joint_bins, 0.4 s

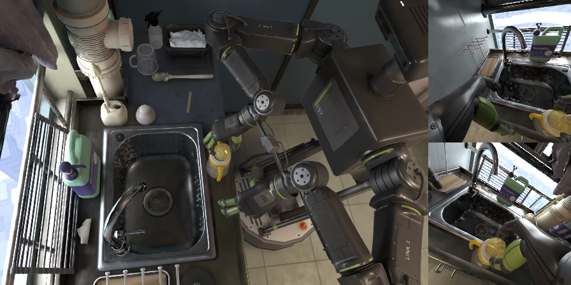R joints 87 26 -87 131 -128 101 -67, 393 -28 163, 3 15 -99, 98 -19 0, 44, tips 14 16 124, 24 75 125, 6 76 125, -10 43 56, -22 42 51. L joints 106 54 -94 139 -115 83 -55, 401 127 221, 10 -41 -91, -89 -45 11, 90, tips 16 5 125, 24 -99 125, 6 -100 126, -10 -40 66, -21 -39 59. Torso joints 392. Base. Camera 604 323 1015, -20 -40 -89, -96 26 10

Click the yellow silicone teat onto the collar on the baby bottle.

123 127 121 126 119 124 128 77 128 128 128 128 128 128 128 128 128 128 128 128 128 128 128 128 128 128 128 128 128 128 239 128 128 128 128 128 128 128 128 128 128 128 128 128 128 128 128 128 128 128
